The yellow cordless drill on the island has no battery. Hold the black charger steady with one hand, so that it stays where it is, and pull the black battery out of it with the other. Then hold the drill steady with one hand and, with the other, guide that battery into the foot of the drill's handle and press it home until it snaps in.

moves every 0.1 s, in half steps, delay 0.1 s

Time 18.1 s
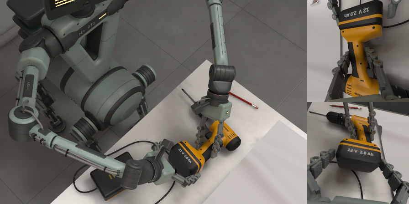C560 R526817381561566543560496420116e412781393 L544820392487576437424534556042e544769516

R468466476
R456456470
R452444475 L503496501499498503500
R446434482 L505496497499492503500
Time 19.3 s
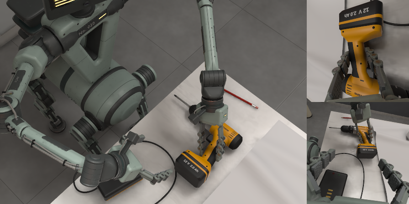C560 R504790374562565544560497420116e401774396 L547822390504580441418536544042e536763511

L501498502502500499500
hold
L498502501
hold
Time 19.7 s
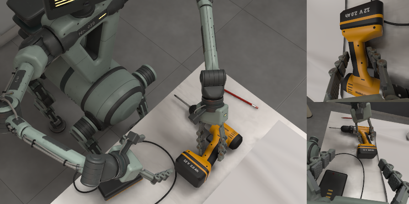C560 R505790374562565544560497420116e401774396 L547821390504581441418536544059e536763511

L498494505
L497480517
L499460530
L498448537
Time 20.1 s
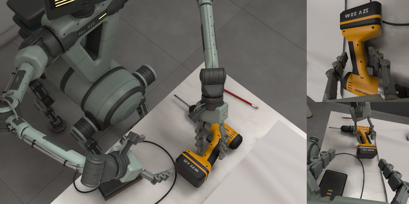C560 R505790374562565544560497420116e401774396 L547820392504581441418536544062e536762512

L496434542
L495420545
L498414546e490466543
L498418541e486470536
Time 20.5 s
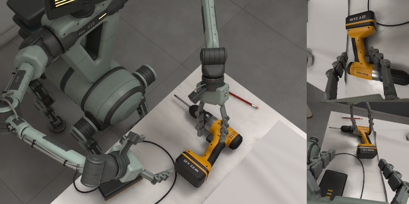C560 R505790374562565544560497420116e401774396 L546805401504581441418536544062e536755522

L497434530e490478525
R500500500 L499452521e495486516
L501474511e497492508
Le499498503
